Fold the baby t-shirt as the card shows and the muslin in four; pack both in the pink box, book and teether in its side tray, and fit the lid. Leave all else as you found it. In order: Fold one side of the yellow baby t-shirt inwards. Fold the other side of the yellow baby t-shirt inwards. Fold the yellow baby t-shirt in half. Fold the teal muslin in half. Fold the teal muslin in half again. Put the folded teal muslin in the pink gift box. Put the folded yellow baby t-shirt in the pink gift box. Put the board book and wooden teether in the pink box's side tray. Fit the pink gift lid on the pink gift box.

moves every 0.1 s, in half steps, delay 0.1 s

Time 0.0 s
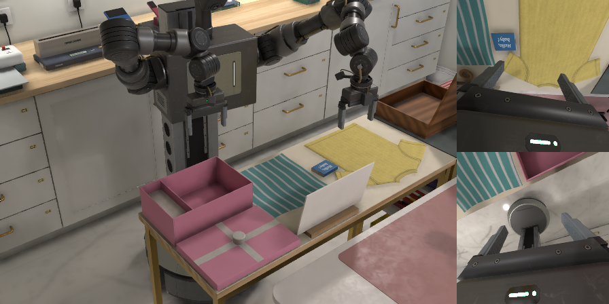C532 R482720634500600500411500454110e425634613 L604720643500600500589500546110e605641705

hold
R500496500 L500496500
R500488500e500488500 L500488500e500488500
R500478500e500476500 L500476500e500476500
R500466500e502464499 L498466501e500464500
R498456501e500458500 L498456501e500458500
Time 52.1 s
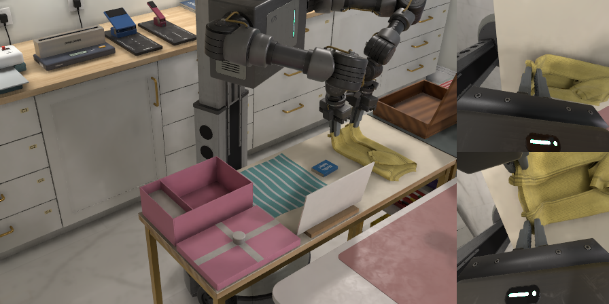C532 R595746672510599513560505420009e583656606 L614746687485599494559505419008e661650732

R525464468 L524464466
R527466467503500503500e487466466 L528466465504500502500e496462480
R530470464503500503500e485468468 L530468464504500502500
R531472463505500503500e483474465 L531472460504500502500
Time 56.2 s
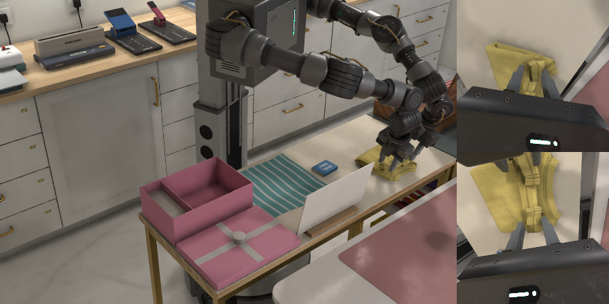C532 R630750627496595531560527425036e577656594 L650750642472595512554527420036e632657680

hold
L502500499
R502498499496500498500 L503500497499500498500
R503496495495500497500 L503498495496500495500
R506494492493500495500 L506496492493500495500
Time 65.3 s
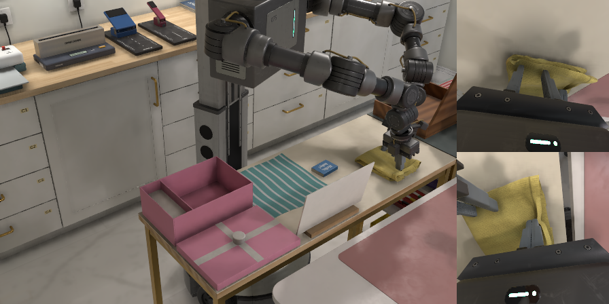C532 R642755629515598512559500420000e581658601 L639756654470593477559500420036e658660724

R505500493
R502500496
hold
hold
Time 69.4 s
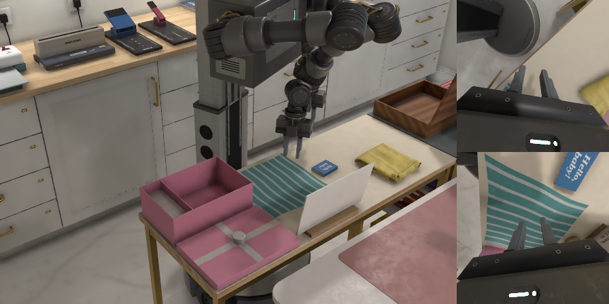C532 R551741626496599489595500468030e580623604 L569741680500600500595500467030e623645672

R501498504
R501498504 L500500503
R500498503500502500500
hold
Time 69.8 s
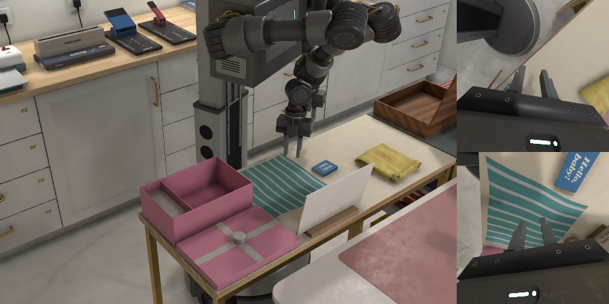C532 R551741627496599489595500468030e580623604 L569741680500600500595500468030e623645672

hold
hold
R500500500 B500500494
B500500482
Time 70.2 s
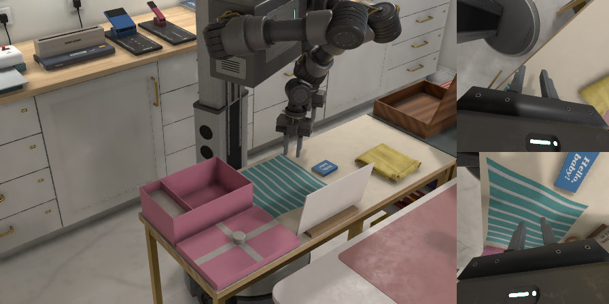C532 R551740627496599489594500467030e580623605 L569741680500600500595500467030e623645672

B500500467
B500500455
B500500444
L499500498 B500500435
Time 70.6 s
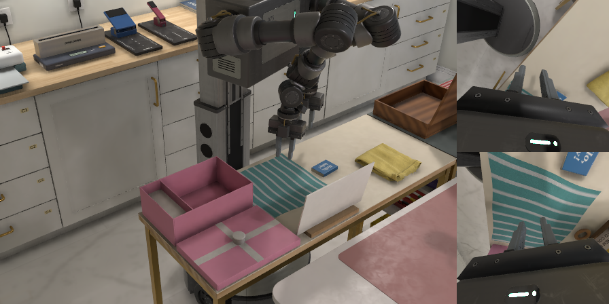C532 R543740624494599489590500457030e571623600 L567741675500600500591500458030e620645663

B500500428
B500500425
R499502498 B500500424
B500500425
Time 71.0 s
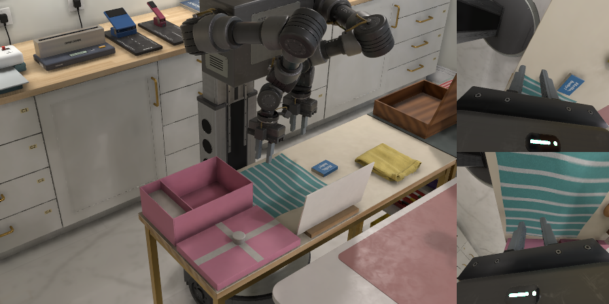C532 R525740620492599491579500439030e549623591 L559741665500600500580500439030e609645643

R500500500 B500500428
B500500434
B500500444
B500500456
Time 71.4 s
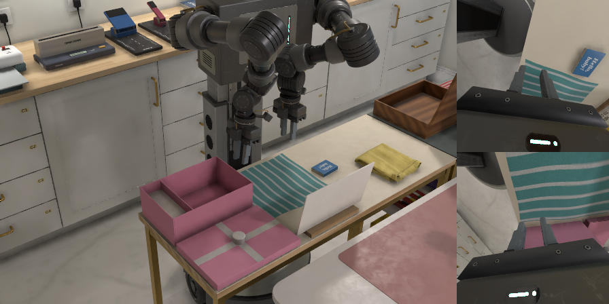C532 R507741620491599493565500424030e523623586 L550741657500600500566500424030e594645625

B500500468
B500500481
hold
R501498502
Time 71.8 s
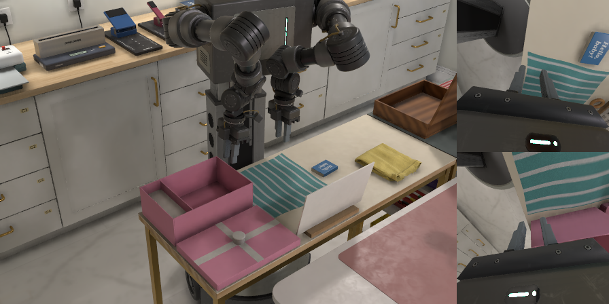C532 R500741621490599493559500419030e511623586 L546741655500600500559500419030e585645618

hold
R501500502 L501500502
L501500502502500499500
R500500500
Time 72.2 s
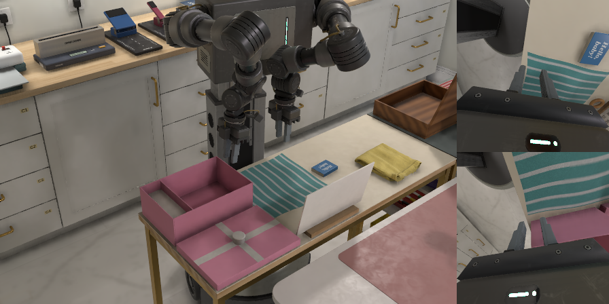C532 R501741622490599493559500419030e511623587 L546741655500600500559500419030e585645618

hold
hold
hold
R500506500 L500506500
R502514499e490526488 L500514500
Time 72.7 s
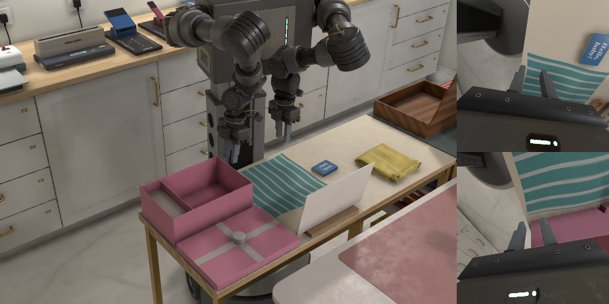C532 R501741622490599493559500419030e511623587 L546741655500600501559500419030e586645618

R502524499e480544477 L502524499
R502532496e475556474 L502532499
R502536496e476558475 L500534497
R502536496e471562475 L502536499
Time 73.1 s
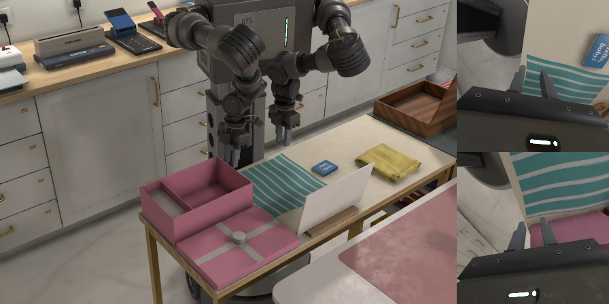C532 R501746621490599493559501419030e508630583 L546746655500600501559500419030e586649618

R503536497e471566478 L502536499
R503536497e470564481 L502536499498500501500
R503536497499498498500e473560484 L502534499
R502534496e471556488 L503534497
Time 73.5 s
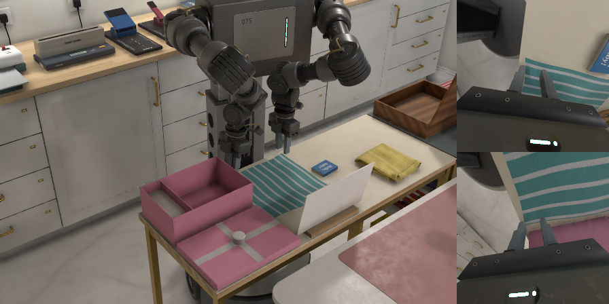C532 R502753620490599493559500419030e502643578 L546754654500600500559500419030e587656618

R503528497e472550489 L502528499e511532507
R502522499e479540494 L502522499e511532507
Re489520496 Le510520505
hold
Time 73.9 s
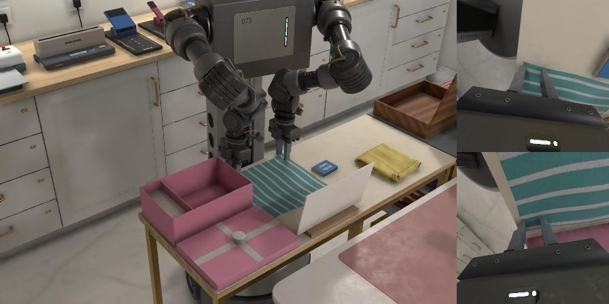C532 R502759620491599493559500420030e497653576 L547759654500600500559500419030e590663619

hold
hold
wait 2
R499500498 L499500498
R497502497 L497500497
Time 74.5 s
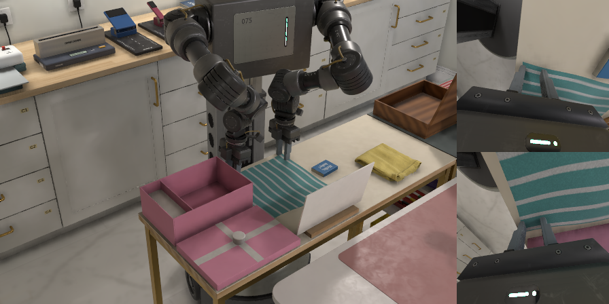C532 R502758620491599493559500420030e496654576 L547759654500600500559500419030e590664620

hold
hold
hold
hold
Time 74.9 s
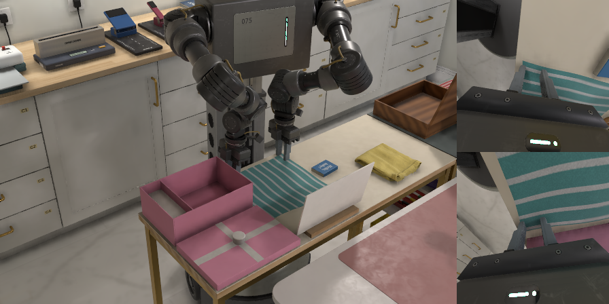C532 R502759619491599493559500420030e495654576 L547759653500600500559500419030e590664620

hold
R500502500 L498502501
R500504500 L498504501
R500504500 L500506500
R500506500 L500506500
hold
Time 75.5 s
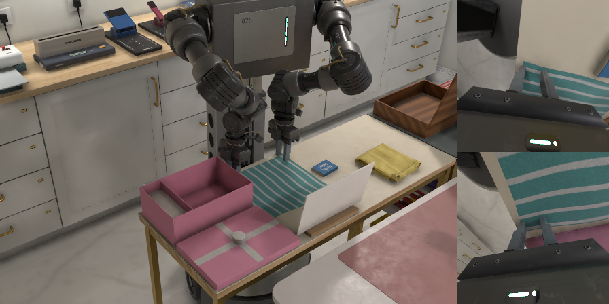C532 R502759619491599493560500420030e495654576 L546759654500600500559500419030e590664620

R500504500 L500504500
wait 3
R500504500500500500497 L502504499500500500497
R502504499
R502504496 L503504497
R502504496500500500497 L503504497500500500497
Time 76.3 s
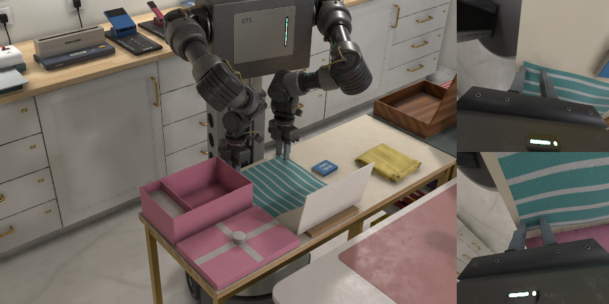C532 R502759619491599493560500420027e495654576 L546759653500600500559500419028e590664620

R503504495 L505504496
R503504495498500501497 L505504496500498500497
R503504495 L505504493
R503504495500500500497 L503504495500500500497
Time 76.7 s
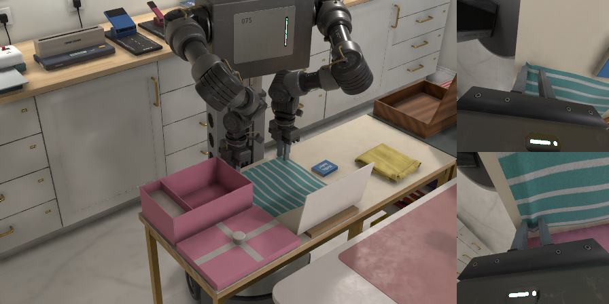C532 R502759619490599493559500420022e495654576 L547759653500600500559500419022e591664620

R503504495 L505504496
R503504495500500500497 L505504496500500500497
R503504495 L505504496
R503504495498500501497 L505504496500500500497
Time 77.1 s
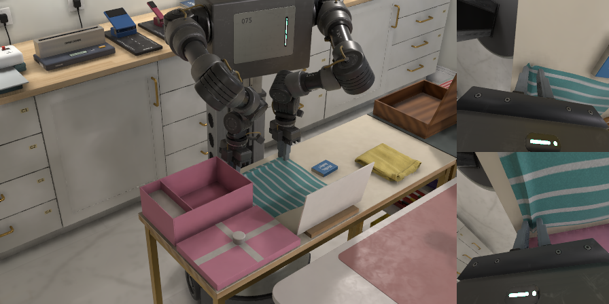C532 R503759618490599493560500420016e494653576 L547759652500600500559500420017e592664620

R503504495 L505504496
R503504495500500500497 L505504496500500500497
L505504496
R502506496500500500497 L503504497500500500497
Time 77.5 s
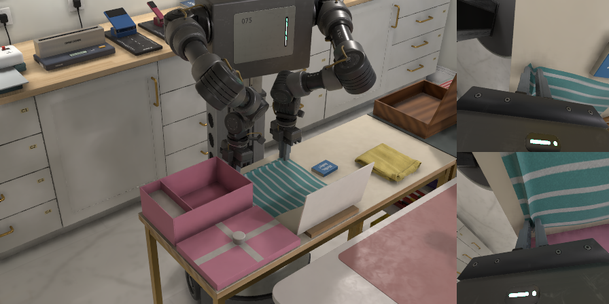C532 R503759618490599493560500420010e494653576 L548759652499600500559500420012e593664620

hold
R500504497500500500497 L502506499500500500497
hold
L502504499
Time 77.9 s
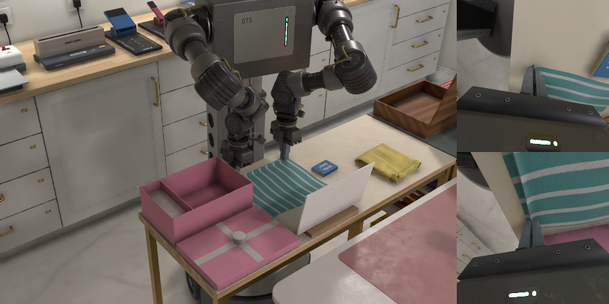C532 R503759617490599493560500420002e494653575 L548759651499600500559500420002e593664620

hold
hold
R499504498498500501508
R500502497 L502502499
R500496497e495504497 L503498497502500499500
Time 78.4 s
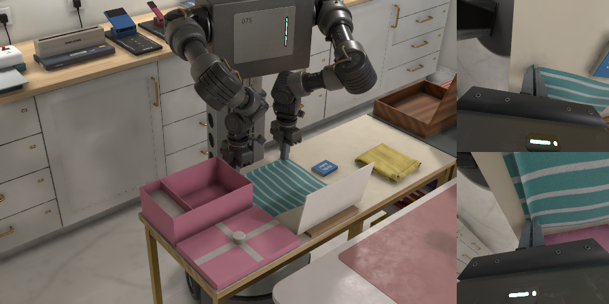C532 R503759617490599493560500420002e494653575 L548759651499600500560500420002e593664620

R502490496501500502500e485502495 L503492497503500500500
R502486496503500503500e482498492 L503484497504500502500
R505480493504500505500e484490493 L505478496505500503500
R506476492505502503500e479484494 L508476493505502503500
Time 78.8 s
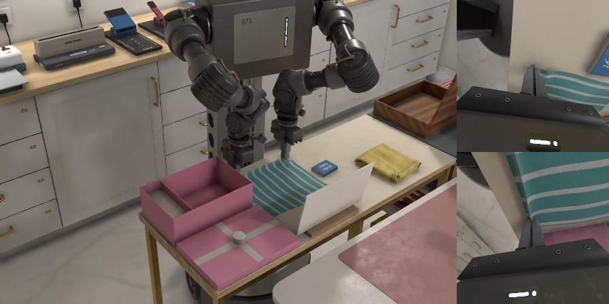C532 R504757617489599495560502420002e492653575 L548757651499600502560502420002e595662620

R508472488505502503500e474482491 L511472488505500503500
R511470485505502503500e474482491 L511470485507500505500
R513468481507500505500 L513468481507500505500
R517466477507500505500 L517468477508500506500
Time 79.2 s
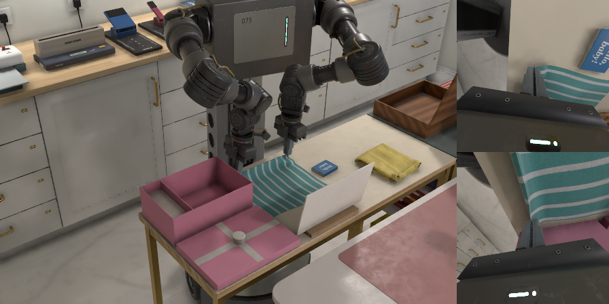C532 R506751614487599499558507419002e487650573 L550751648496600506559507420002e602657620

R520468475508502506500 L522468473508500506500
R522470471508502506500 L522470471508500506500
R524474466508502506500 L524472466508500506500
R525478465507500505500 L525476465508500506500
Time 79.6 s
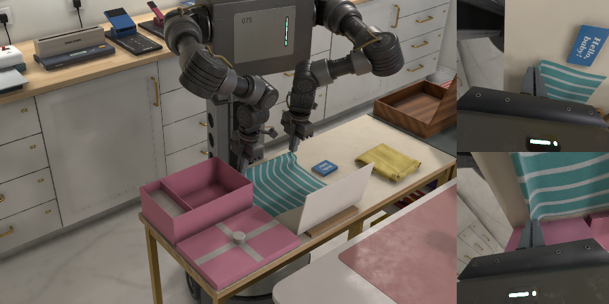C532 R510745609483598504557514419002e484643572 L554745642491599511559514420002e612651622

R527480464505500506500 L527482464508500506500
R527484464507500505500 L527486464510500505500
R528488462507502505500 L530490461510500505500
R529494460507502505500 L530492461508500506500
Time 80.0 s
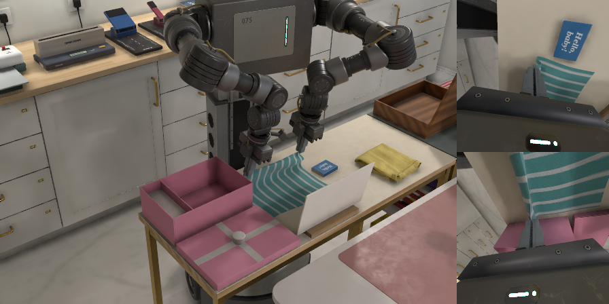C532 R515741601479597509557520420002e485639573 L560741635487598518558522421002e622647626

R529498460508502506500 L529498460508500506500
R527502461508500506500 L530502461507500505500
R527508461505500506500 L528508462507500505500e515500505
R527512464505500506500 L528512462508500506500e511498504
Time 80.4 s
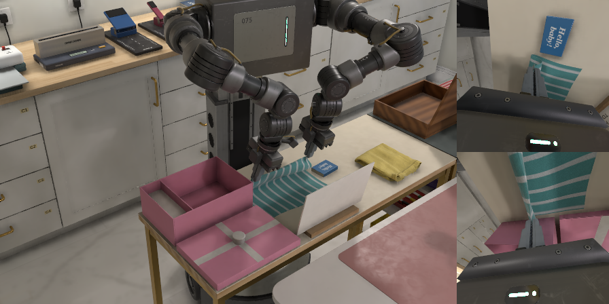C532 R521741593475596515555527421002e488638574 L565741627483596523557528423002e628646629

R525516465507502505500 L525516465508500506500e507508505
R524518466507502505500 L525518465508500506500e503510503
R521524469507502505500 L524524469510500505500e496518498
R521528472507500505500 L521526472508500503500
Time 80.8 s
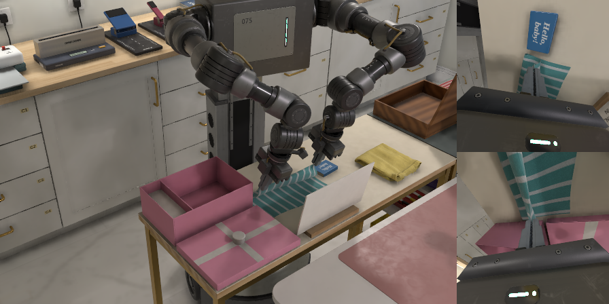C532 R526744586472594520553532422002e495641576 L571744620479594529555535425002e630647629

R518528474507500505500 L517528477507500505500
R516530479507500505500 L516530479507500505500
R511528482505502506500 L514530483507500505500
R510528487504502505500 L511526488505500503500
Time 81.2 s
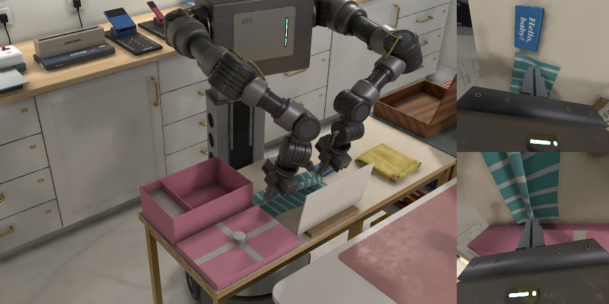C532 R529750581469592525551538423002e503647579 L574750615476591534554542427002e628651629

R507524489504500505500 L506524492505500503500
R505522493 L505520493
R503516495503500503500 L503518495503500503500
R502514496 L503514497503500503500
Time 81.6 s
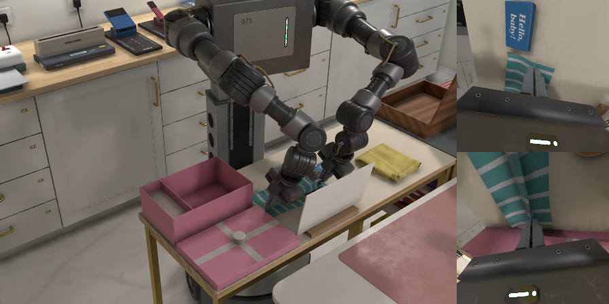C532 R531755579467590528550542424002e509653582 L575755613474589537553545428002e626656628

R500510497 L502510499
R500504500500500500500
hold
hold
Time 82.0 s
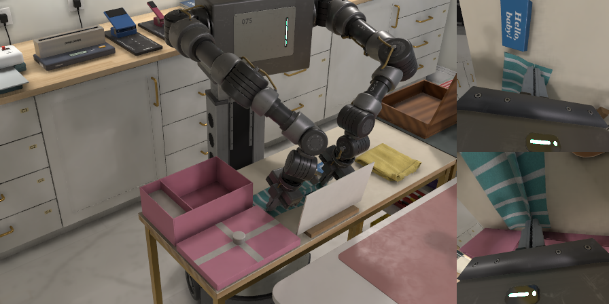C532 R531756579466590529549543424002e511655584 L576756612473588538552547429002e625657628

R500500500
R500500500500500500523 L501500502500500500523
hold
hold
hold
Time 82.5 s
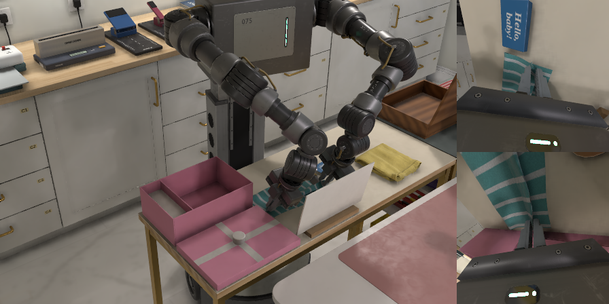C532 R531756579466590529549543424012e511655583 L576756613473588538552547429017e625657628

R500500500
hold
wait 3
R500500500499500498500 L500500497499500498500
R502500499497500497500 L502500496496500495500
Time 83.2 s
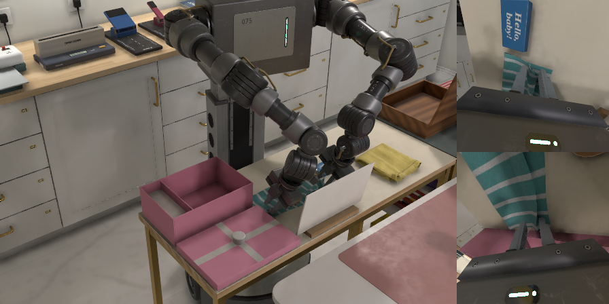C532 R531756579466590529549543424025e511655583 L576756613473588538552547429025e625657628

R503500495493498495500 L502500496492500494500
R505500493491498492500 L505498496488500492500
R506498492488498489500 L508500493485498489500
R509498489487498488500 L508500491484500487500
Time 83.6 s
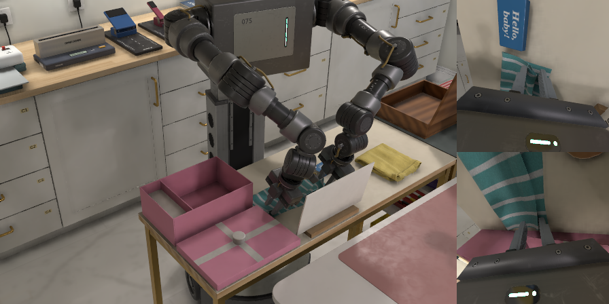C532 R531756578469592525552538423025e508654582 L576756612476591533554541426025e626656628

R512500487484498487500 L508500488484500487500
R513500484484498487500 L511500482482500489500
R514500480484498487500 L516500481482500489500
R517500477484498487500e479500491 L519500479483500486500e497482497
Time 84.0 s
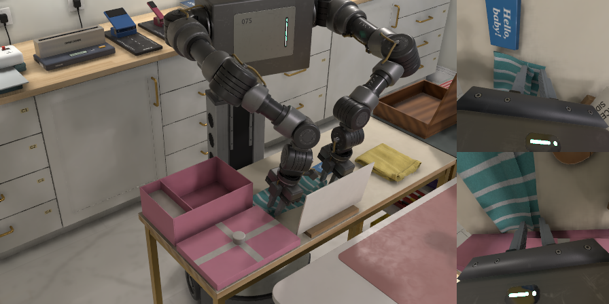C532 R534756575477596515555525421025e503651579 L578756609484596522557527423025e627654628

R519502476484498487500 L519500476483500486500e493482495
R514502480484498487500 L515500477483500486500
R511498485484498487500 L510500484484500487500
R505490493487498488500 L506494492484500487500
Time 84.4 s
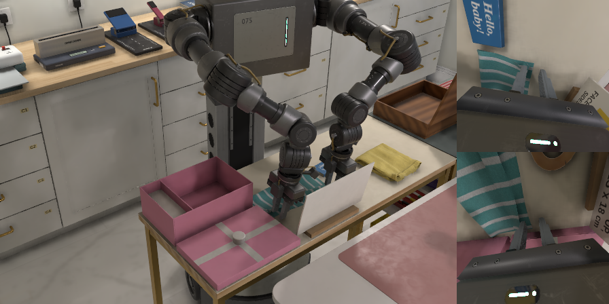C532 R537757571485599503558512419025e499651577 L582757605493599510559513420025e626651628

R503474500488498486500 L504476499485500489500
R498458501490498488500 L501458502485500489500
R500448503491500489500 L501446502488500492500
R498448504492500491500 L500446503491500492500
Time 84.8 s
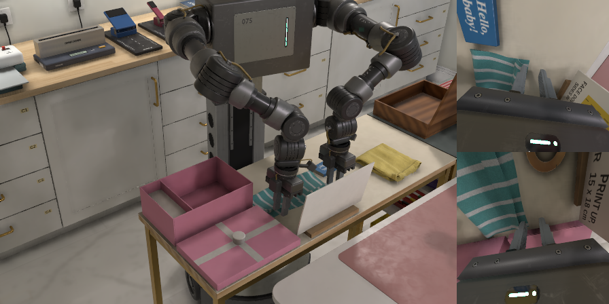C532 R538752570493600494560499420025e493647575 L583752604501600500560499420025e626647627

R498456504493500492500 L500454503492500494500
R498466504496498495500 L500464503
R498482501 L500480500497500497500
R500494500 L500492500
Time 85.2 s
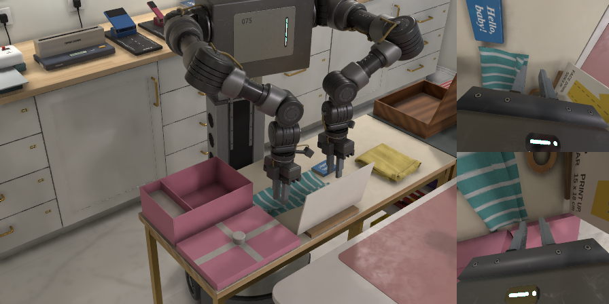C532 R537743571499599489560492420025e488640573 L583743604505600494559492420025e626640628

R500500500500500500500 Le496492498
hold
hold
hold
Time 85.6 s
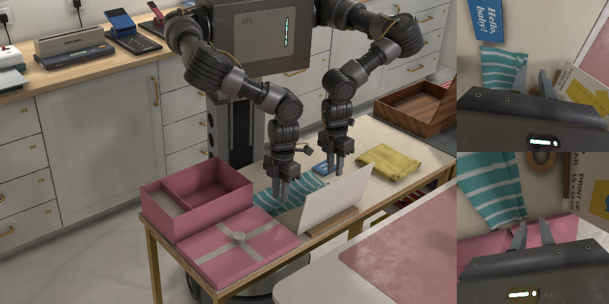C532 R537742570499599489560492420025e487640573 L583742604506600493559491420025e626638628

R498500510 L492502507
R493502519502500499500 L485504513501500502500
R488508532e493502498 L474508519
R483512538503500500500e496502498 L468510525501500502500
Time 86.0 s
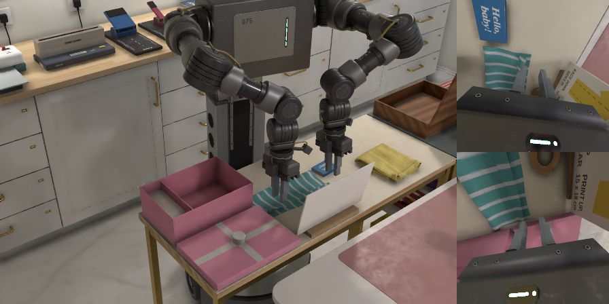C532 R536742573500599490560492420025e487640573 L581743606505600494559492420025e625639627

R481516543 L465516527501500502500
R481520540503500500500 L465522527
R482524537503502500500 L470526523503500503500
R485524531503502500500 L472526519
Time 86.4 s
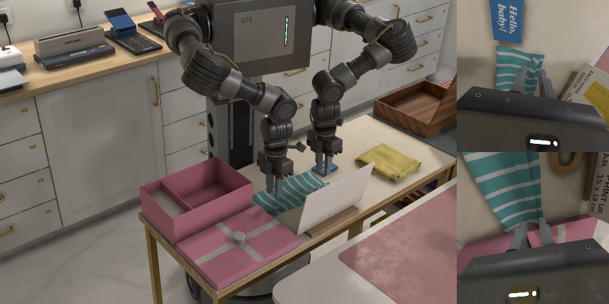C532 R533746581499600491560493420025e486642573 L574746611504600494559493420025e621642625

R488528529503500500500 L478528514
R490530525503500500500 L482530513501500502500
R490534519 L486534512
R493536516501500502500 L489536509501500502500
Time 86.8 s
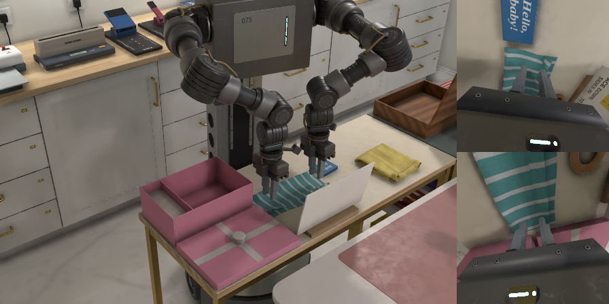C532 R530752587499600493559495420025e485646573 L570752614503600496560495420025e618648624

R496532511 L492532507
R498524507501500502500 L495524504501500502500
R497512503
R498504501
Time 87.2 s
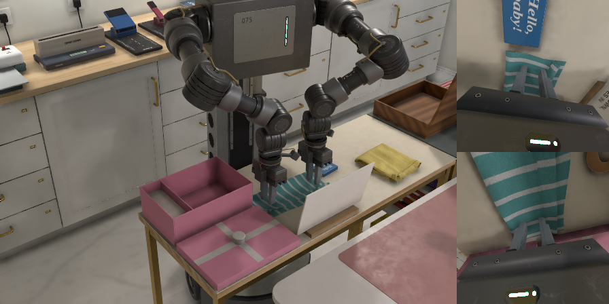C532 R530758589498600494559496420025e486652573 L568758615502600497560496420025e617654624

hold
L500500500
hold
R500500500
R500502500 L500502500
hold
R500504500 L500502500
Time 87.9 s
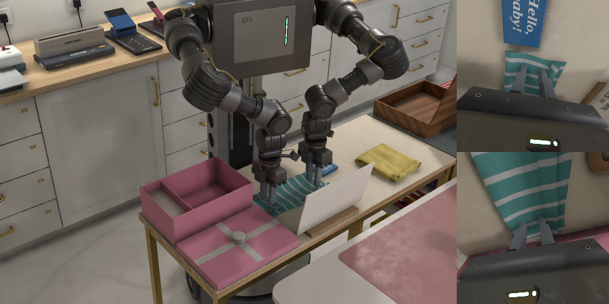C532 R530758589498600494559496420025e486652573 L568758615502600497560496420025e617654624

L500502500
R500504500 L500504500
hold
R498502501 L500502500
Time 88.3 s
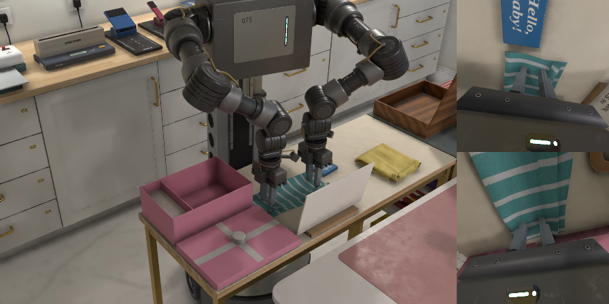C532 R530759588498600494559496420025e486653573 L568759615502600497560496420025e617655624

R500502500 L500502500
hold
R500502500
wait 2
R503502495500500500530 L502502496500500500530
R508502488 L508502488
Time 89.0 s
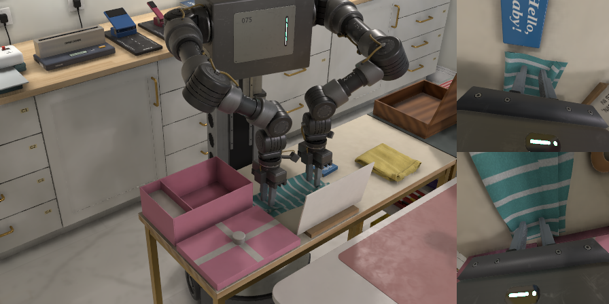C532 R530759589498600494559496420025e486653573 L568759615502600497560496420025e617655624

R513502484 L513502484
R511502485501500502500 L514502485
R506502492 L506502492
L503502497
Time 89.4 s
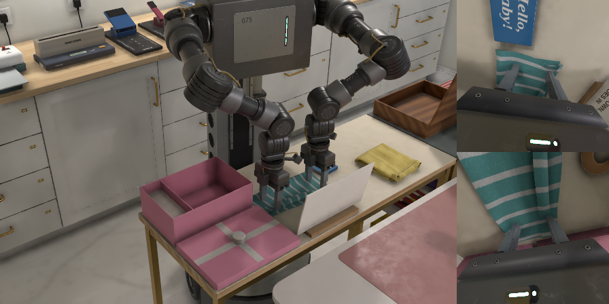C532 R531759586497600495559497420055e487653573 L570759612502600497560497420055e618654624

R502502499 L502502499500500500500
hold
hold
hold
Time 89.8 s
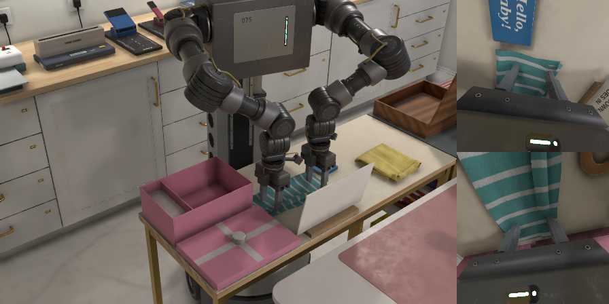C532 R532759586497600495559498420056e487653574 L570759612501600498560497420055e618654625

R502498499497500497500
R500494500496500495500
R497490503495500497500
R494490508496500498500
R495492507
